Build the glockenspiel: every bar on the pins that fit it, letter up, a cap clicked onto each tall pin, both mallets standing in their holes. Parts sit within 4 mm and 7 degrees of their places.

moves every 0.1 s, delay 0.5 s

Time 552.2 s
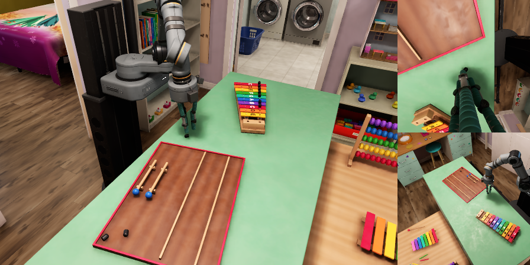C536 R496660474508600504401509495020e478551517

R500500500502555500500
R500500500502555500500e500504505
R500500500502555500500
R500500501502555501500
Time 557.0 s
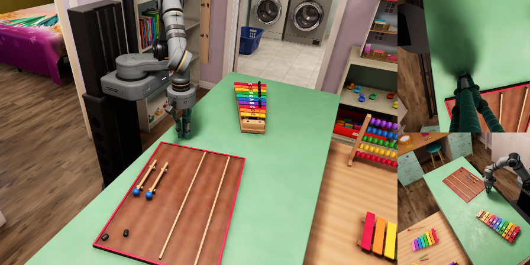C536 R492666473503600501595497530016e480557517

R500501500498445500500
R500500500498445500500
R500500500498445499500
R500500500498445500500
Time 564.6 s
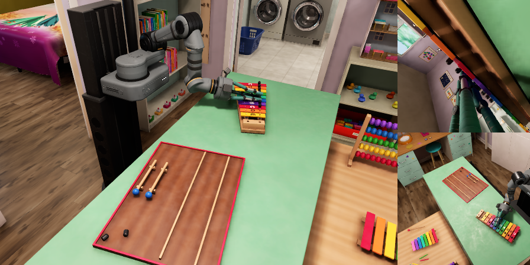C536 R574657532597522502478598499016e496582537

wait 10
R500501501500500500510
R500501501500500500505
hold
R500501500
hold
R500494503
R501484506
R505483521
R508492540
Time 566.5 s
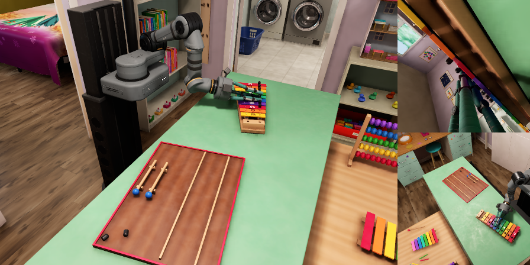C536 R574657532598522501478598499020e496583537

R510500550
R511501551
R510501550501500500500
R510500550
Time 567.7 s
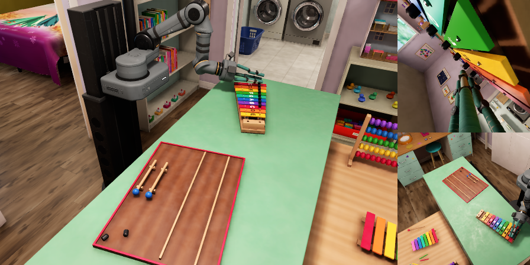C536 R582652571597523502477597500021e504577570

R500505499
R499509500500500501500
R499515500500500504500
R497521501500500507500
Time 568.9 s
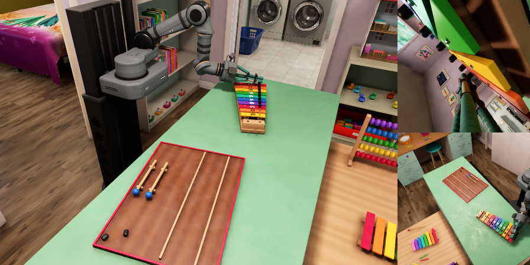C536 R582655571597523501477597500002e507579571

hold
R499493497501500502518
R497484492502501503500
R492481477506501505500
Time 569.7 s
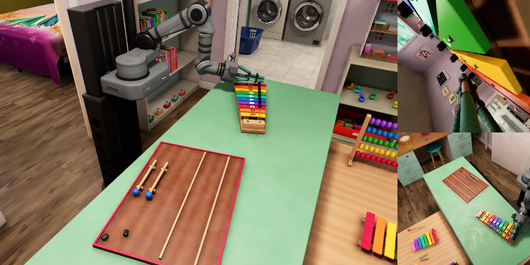C536 R583653570597524501476597501005e506578571

R480503445512505512500e485482467
R480504446512505513500
R480503447512506513500
R479503447511507512500
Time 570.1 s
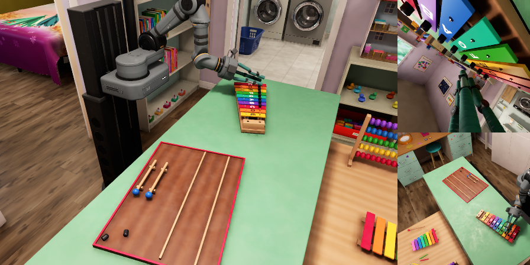C536 R577648554593536502464592516021e499565561

R478503448511507512500
R477503448511507512500
R476503448511508512500
R475503449510509513500
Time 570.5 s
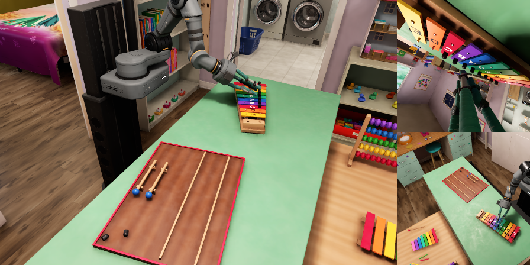C536 R568649531585552504450579534021e491558546

R474503449510509513500
R473504450509510512500
R472504450509510512500
R471503452508510513500
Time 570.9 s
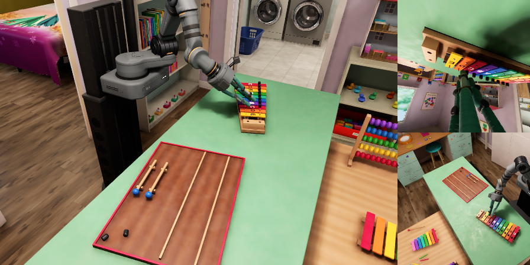C536 R559651509575566505442563552021e488553534

R470504452508511513500
R469504453507512512500
R468504454507512512500
R467503455506512513500
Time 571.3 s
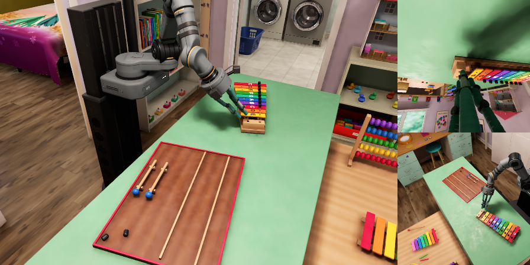C536 R547652487562578506440543567021e485551520

R466504455505512513500
R464504456505512513500
R463504457505512513500
R463504457504512512500
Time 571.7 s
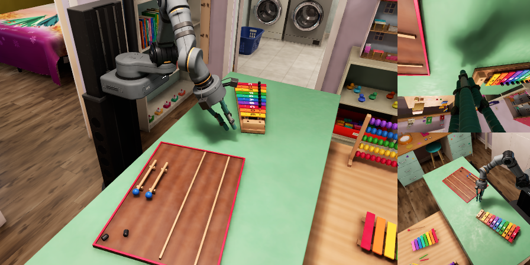C536 R534653467548588507446524581021e483552506

R463504457502513512500
R463504458502513513500
R463504458502513513500
R464504459501512512500
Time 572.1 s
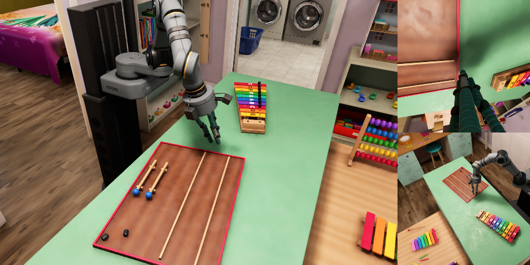C536 R519655448531595508458506590021e480557492

R467504462500511511500
R476505472499508508500
R485505481499505505500
R493503491499502503500
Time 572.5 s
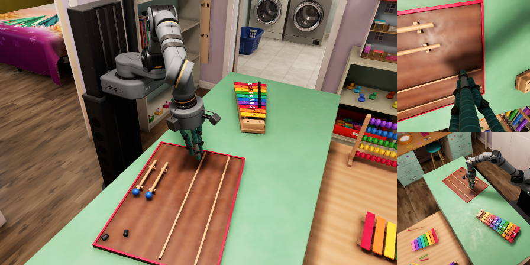C536 R503656429514599509475495597021e477564478

R498501497
R500500500500500500500
hold
hold
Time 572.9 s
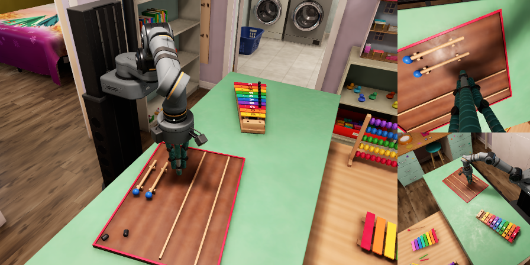C536 R491658415501600508490492599021e474574465

hold
B500493500
B500481500
B500467500
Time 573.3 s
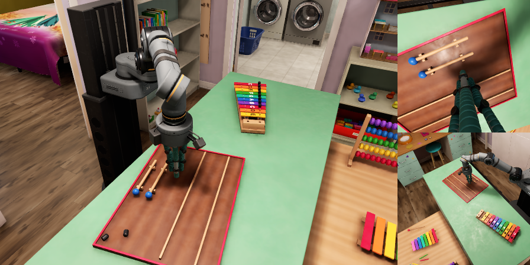C536 R489659414499600508492492599021e474576463

B500455500
B500446500
B500440501
B500438501
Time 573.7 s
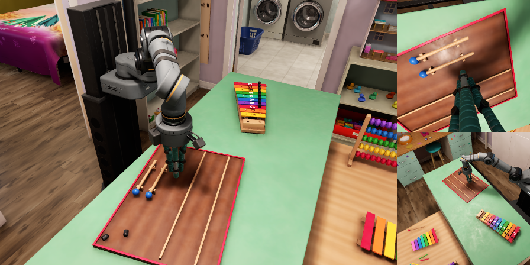C536 R489658413499600508492492599021e473576462

B500438500
B500442500
B500449500
B500458500
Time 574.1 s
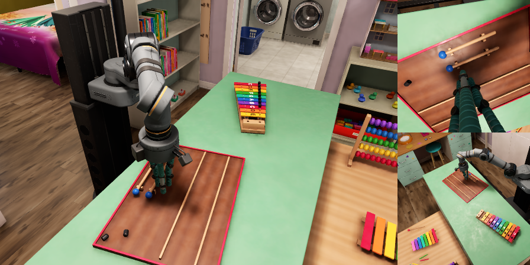C536 R479659394499600508492492599021e465576447

B500470500
B500483500
hold
hold
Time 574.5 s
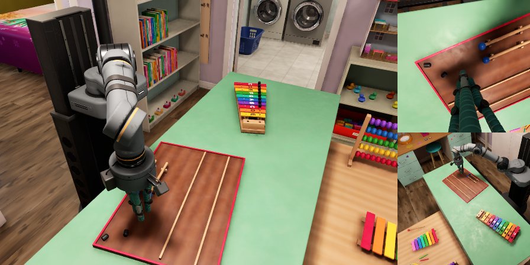C536 R468659371500600508492492599021e453576423

hold
hold
hold
hold
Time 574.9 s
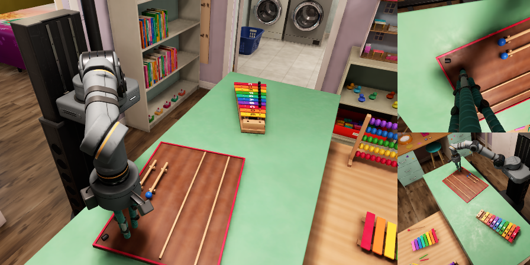C536 R462659360500600509492491599021e447576410

hold
R499502497499500500500
R499504495
R499503496499500500500
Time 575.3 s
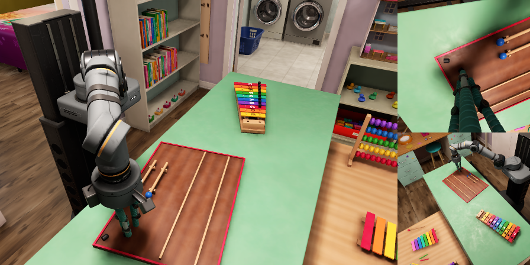C536 R463659361500600508492492599021e447576411

hold
hold
hold
hold
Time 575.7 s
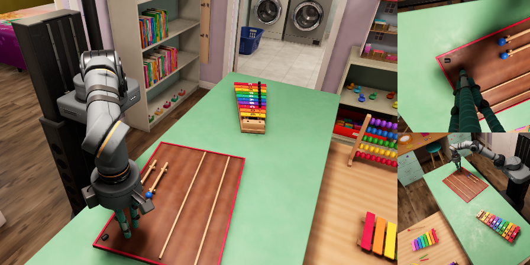C536 R462659360499600508492492599021e447576411

hold
hold
R495506500500501500500
R491512499500502500500
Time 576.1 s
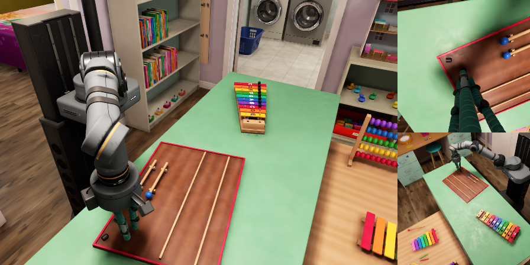C536 R462660360499600507492493599021e447576410

R492513499
R498511499
R500508500
R501506500
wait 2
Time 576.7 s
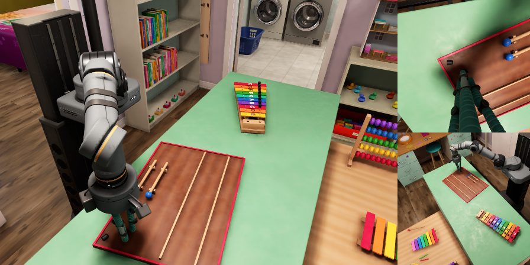C536 R460662360500600507493493600021e446577410

R500500500
hold
R500500500500500500488
hold
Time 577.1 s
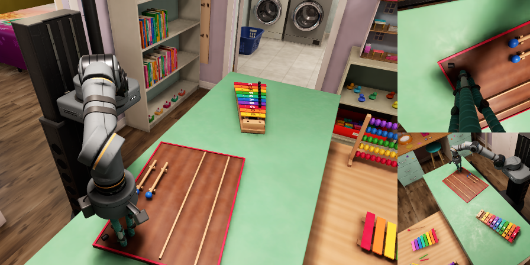C536 R460666359500600507494493600021e446578409

R500500501
hold
R500498501
R501491501500499499500
R503484504500497498500
R512482516501494495500
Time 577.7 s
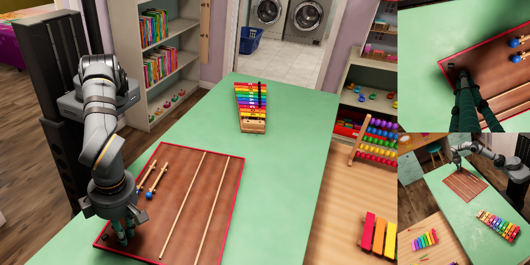C536 R460666359500600507494493600017e446578409

R522483530502490491500
R529488539502487489500
R531493542502486489500
R531496542501486488500
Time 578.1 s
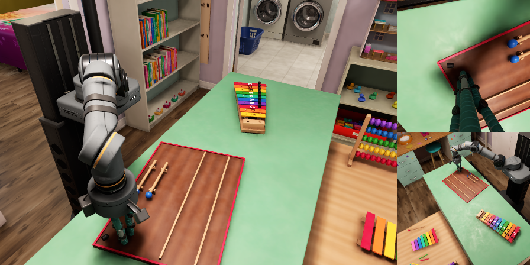C536 R460664360500600507493493600015e446577410

R531496542501486488500
R531496543500486488500
R532496543500486488500
R532496543499486487500
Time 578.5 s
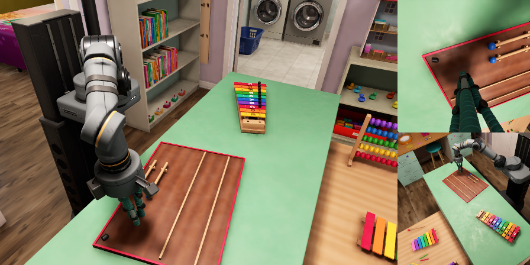C536 R468658371511599509479494597015e447568419

R531496542498486487500
R531497542498487487500
R531497543498487487500
R531497543497487487500
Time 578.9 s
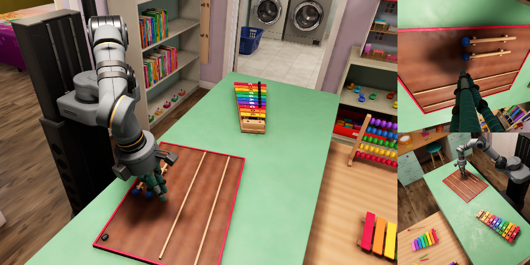C536 R482656389526596513458499591015e449560431

R532496543496487486500
R532496543495488486500
R531497542495488486500
R531497542494488486500
